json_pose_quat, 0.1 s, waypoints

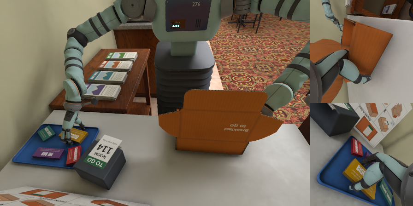R 499 -459 797, 0 -2 -100, 96 -28 1, 63, tips 12 1 104, 18 77 106, 4 77 105. L 516 184 814, 50 -2 -87, 2 100 -1, 36, tips 13 -16 105, 18 -64 105, 4 -64 105. Base. Camera 894 -72 1324, -75 -9 -66, -7 100 -6
{"right": {"position": [0.499, -0.459, 0.797], "rotation": [0.008, 0.800, 0.600, -0.004], "gripper": 0.063, "thumb": [0.012, 0.001, 0.104], "index": [0.018, 0.077, 0.106], "middle": [0.004, 0.077, 0.105]}, "left": {"position": [0.516, 0.184, 0.814], "rotation": [0.257, 0.008, 0.966, -0.009], "gripper": 0.036, "thumb": [0.013, -0.016, 0.105], "index": [0.018, -0.064, 0.105], "middle": [0.004, -0.064, 0.105]}, "base": [0.000, 0.000, 0.000]}

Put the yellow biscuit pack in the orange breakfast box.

{"right": {"position": [0.499, -0.459, 0.796], "rotation": [0.009, 0.800, 0.600, -0.004], "index": [0.018, 0.077, 0.105]}, "left": {"gripper": 0.035, "thumb": [0.013, -0.015, 0.105], "index": [0.017, -0.063, 0.105]}, "base": [0.000, -0.001, -0.001]}
